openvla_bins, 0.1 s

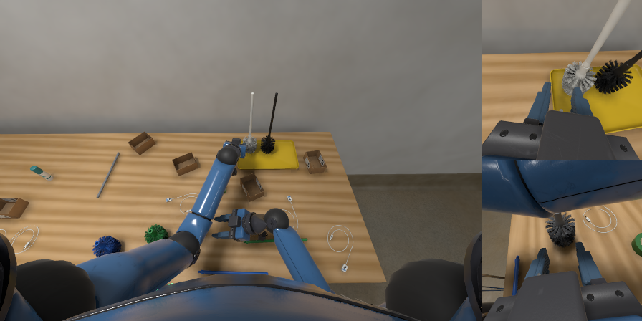R -81 238 688, -84 26 49, 8 -82 57, 46. L -7 -72 895, 18 -28 94, 97 22 -12, 36. Base. Head 0 55. Camera 1641, 0 -57 -82

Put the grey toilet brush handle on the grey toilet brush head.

120 127 128 128 126 125 125 108 131 128 124 125 126 97 128 128 128 128 128
